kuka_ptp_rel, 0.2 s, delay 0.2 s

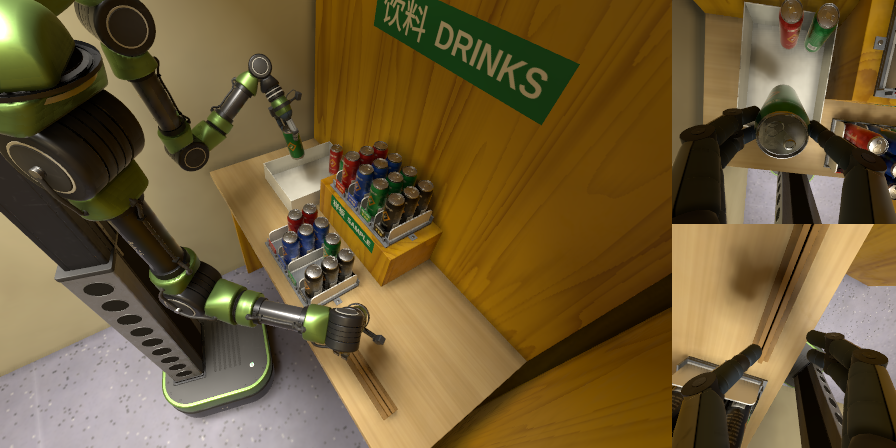R joints 31 3 94 38 -87 105, 475 -379 130, 0 -1 -100, -71 -70 1, 49, tips 0 -33 145, 12 32 146, -12 33 146. L joints 28 2 124 45 -111 96, 470 342 302, 25 10 -96, 31 -95 -1, 49, tips 0 32 145, 12 -33 146, -12 -33 146. Torso joints 831. Base. Camera 293 -662 1010, 23 60 -77, 96 -29 6

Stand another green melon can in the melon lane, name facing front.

R: PTP_REL {A1 -0.03, A2 0.07, A3 -0.11, A4 -0.01, A5 0.03, A6 0.01}
R: GRIP(49.4)
L: PTP_REL {A1 -4.64, A2 -5.06, A3 3.34, A4 -5.21, A5 0.71, A6 -17.14}
L: GRIP(33.8)
